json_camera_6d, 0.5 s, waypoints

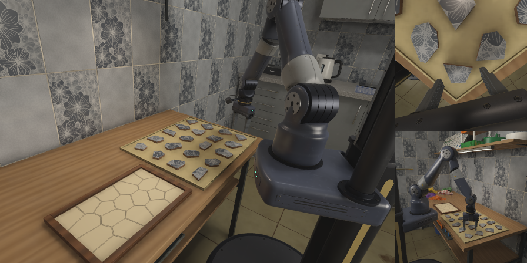R 211 -22 1095, -9 91 41, -51 -40 76, 72. Base. Camera 479, 8 -91 -41
{"arm": {"position": [0.211, -0.022, 1.095], "rotation": [-0.854, 0.142, -0.501, -0.513, -0.395, 0.762], "gripper": 0.072}, "base": [0.000, 0.000, 0.000]}

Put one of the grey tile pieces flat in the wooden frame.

{"arm": {"position": [0.214, 0.017, 1.114], "rotation": [-0.850, 0.139, -0.509, -0.519, -0.390, 0.761], "gripper": 0.072}, "base": [0.000, 0.000, 0.000]}
